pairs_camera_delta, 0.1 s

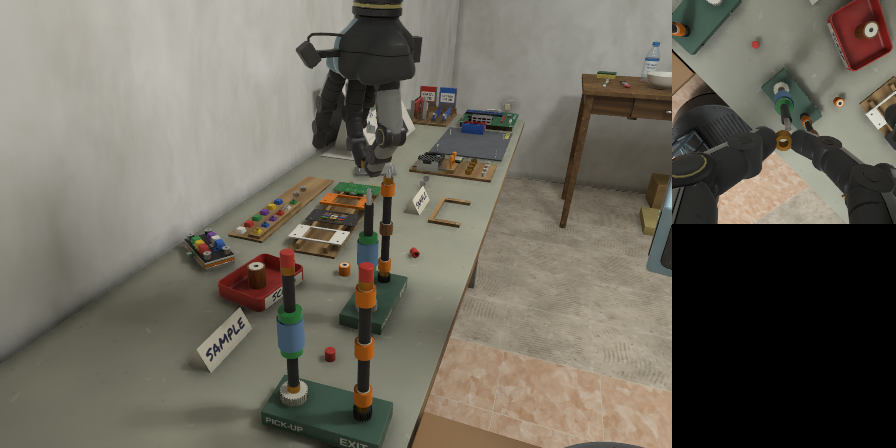R 43 -94 686, -3 88 48, -42 -44 79, 9, tips 0 -18 176, 30 95 176, 0 15 178, -30 98 175. Camera 499, 0 -90 -43

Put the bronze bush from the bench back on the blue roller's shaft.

position x=+6 y=+5 z=+14 rotation rx=+0.2 ry=+0.2 rz=-0.3 grip=-9 thumb thumb_x=+0 thumb_y=+9 thumb_z=-4 index index_x=+0 index_y=+0 index_z=+0 middle middle_x=+0 middle_y=-14 middle_z=-6 ring ring_x=+0 ring_y=-3 ring_z=+1
